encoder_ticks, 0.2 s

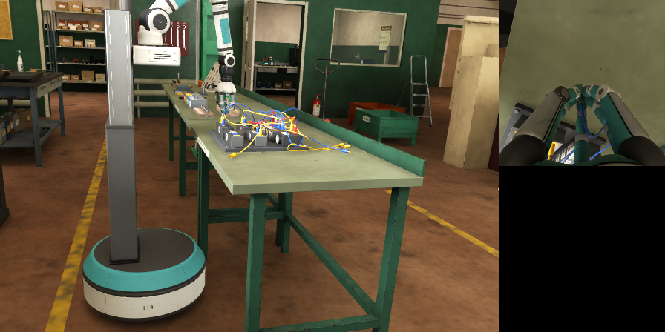R joints -20 43 126 1 11 39, 425 134 950, 0 0 -100, 94 -35 0, 7, tips 0 -11 149, 11 -2 147, 5 9 148, -8 10 150, -14 -4 148. Torso joints 893. Base. Camera -41 -2034 1259, 26 93 -26, 96 -26 4
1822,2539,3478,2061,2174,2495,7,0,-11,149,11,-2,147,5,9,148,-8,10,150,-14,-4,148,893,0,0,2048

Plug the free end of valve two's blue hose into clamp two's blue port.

1832,2425,3519,2055,2248,2474,0,0,8,140,6,-1,144,-5,-10,135,2,-3,141,-7,-2,145,893,0,0,2048
